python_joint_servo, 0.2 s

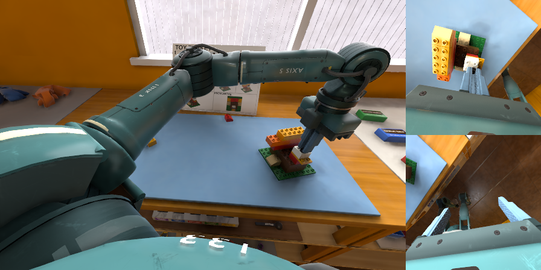R joints -9 130 33 103 -47 98 -149, 359 -319 300, 0 0 -100, 0 -100 0, 110. L joints 97 12 -87 78 -84 96 26, 493 11 121, 0 0 -100, -65 -76 0, 8. Torso joints 258. Base. Head 38 41. Camera 96 52 414, 59 46 -66, 61 -79 0
right.servo_j([-0.157, 2.264, 0.578, 1.800, -0.815, 1.704, -2.595])
right.gripper.move(0.110)
left.servo_j([1.699, 0.217, -1.510, 1.364, -1.466, 1.679, 0.455])
left.gripper.move(0.008)
torso.move(0.258)
base.move(0.000, 0.000, 0.000)
head.move(0.660, 0.719)

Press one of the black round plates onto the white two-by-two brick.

left.servo_j([1.695, 0.216, -1.513, 1.366, -1.468, 1.677, 0.457])
left.gripper.move(0.000)
head.move(0.659, 0.719)
